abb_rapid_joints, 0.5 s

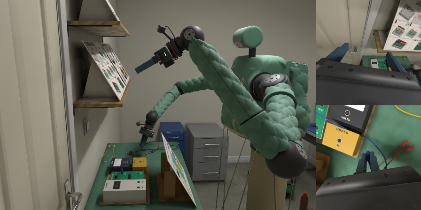R joints 41 73 -69 122 49 -53 -144, 631 -370 125, 39 16 -91, 36 -93 -1, 12. L joints 60 53 -19 118 -112 83 23, 768 338 723, 78 -37 -50, -40 -91 4, 110. Torso joints 849. Base. Camera 957 1260 793, -26 -94 -22, -97 26 0
T_ROB_R: MoveAbsJ [41.3,72.6,-69.4,121.9,49.2,-53.4,-144.4], vmax, fine, tool0;
T_ROB_R: g_MoveTo 11.7;
T_ROB_L: MoveAbsJ [59.6,53.2,-19.4,118.2,-111.7,82.5,22.7], vmax, fine, tool0;
T_ROB_L: g_MoveTo 110.0;
Set_torso [848.8];
Set_base [0.0,0.0,0.0];

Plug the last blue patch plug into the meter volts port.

T_ROB_R: MoveAbsJ [48.2,61.9,-67.1,113.0,62.2,-79.7,-128.3], vmax, fine, tool0;
T_ROB_R: g_MoveTo 0.0;
T_ROB_L: MoveAbsJ [59.6,53.3,-19.3,118.4,-111.7,82.5,22.8], vmax, fine, tool0;
